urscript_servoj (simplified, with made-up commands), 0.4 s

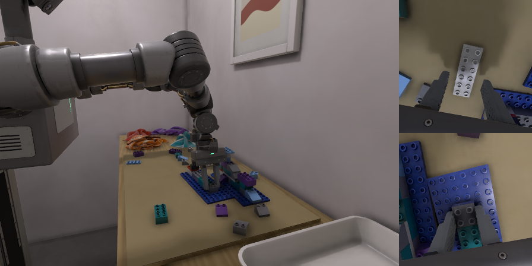R joints 101 2 -123 81 -71 12 72, 563 -124 40, 3 -21 -98, -100 -9 -1, 31. L joints 98 7 -116 69 -70 17 -26, 611 122 55, 0 0 -100, 3 -100 0, 49. Torso joints 658. Base. Camera 301 -756 361, 32 92 -20, 94 -33 -1
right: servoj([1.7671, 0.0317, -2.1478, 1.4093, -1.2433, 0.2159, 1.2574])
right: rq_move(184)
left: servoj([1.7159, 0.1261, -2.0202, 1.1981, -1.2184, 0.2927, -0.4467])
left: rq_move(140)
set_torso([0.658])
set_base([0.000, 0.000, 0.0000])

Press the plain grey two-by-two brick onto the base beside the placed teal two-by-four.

right: servoj([1.7693, 0.0351, -2.1432, 1.4138, -1.2457, 0.2199, 1.2569])
right: rq_move(254)
left: servoj([1.6695, 0.1171, -2.0314, 1.1726, -1.1894, 0.2635, -0.4455])
set_base([0.000, 0.000, -0.0002])
